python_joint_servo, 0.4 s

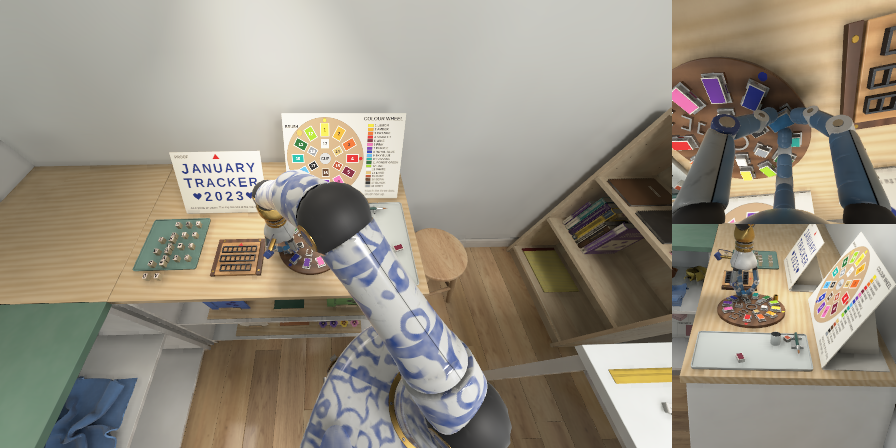R joints -65 50 -4 82 4 48 -12, 310 482 38, 0 -1 -100, 31 95 -1, 19, tips 0 -17 146, 14 8 145, -15 10 146. Torso joints 532. Base. Camera 6 179 745, 52 22 -82, 39 -92 0
arm.servo_j([-1.134, 0.876, -0.064, 1.436, 0.064, 0.841, -0.211])
arm.gripper.move(0.019)
arm.move_thumb(0.000, -0.017, 0.146)
arm.move_index(0.014, 0.008, 0.145)
arm.move_middle(-0.015, 0.010, 0.146)
torso.move(0.532)
base.move(0.000, 0.000, 0.000)

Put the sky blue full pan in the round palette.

arm.servo_j([-1.136, 0.887, -0.066, 1.438, 0.065, 0.826, -0.204])
arm.gripper.move(0.003)
arm.move_thumb(0.000, -0.013, 0.144)
arm.move_index(0.012, 0.007, 0.144)
arm.move_middle(-0.008, 0.004, 0.143)
